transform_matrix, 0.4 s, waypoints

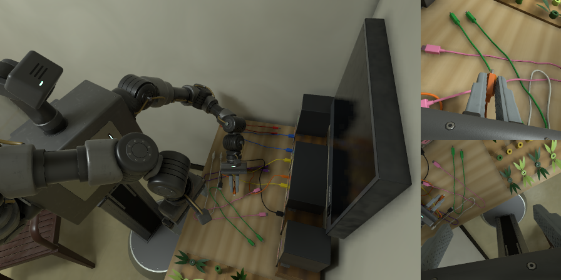R 455 35 467, 0 0 -100, 0 -100 0, 110. L 420 283 87, 38 -67 -64, -87 -49 0, 13. Base. Camera 692 -75 1084, -42 43 -80, 82 55 -13
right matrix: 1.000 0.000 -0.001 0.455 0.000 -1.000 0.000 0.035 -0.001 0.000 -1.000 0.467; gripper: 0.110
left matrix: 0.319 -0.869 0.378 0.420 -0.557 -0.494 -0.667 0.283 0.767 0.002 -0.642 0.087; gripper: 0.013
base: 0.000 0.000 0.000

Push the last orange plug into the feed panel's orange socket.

right matrix: 1.000 0.000 -0.001 0.456 0.000 -1.000 0.000 0.035 -0.001 0.000 -1.000 0.467
left matrix: 0.541 -0.536 0.648 0.432 -0.341 -0.845 -0.413 0.443 0.769 0.003 -0.640 0.087; gripper: 0.000
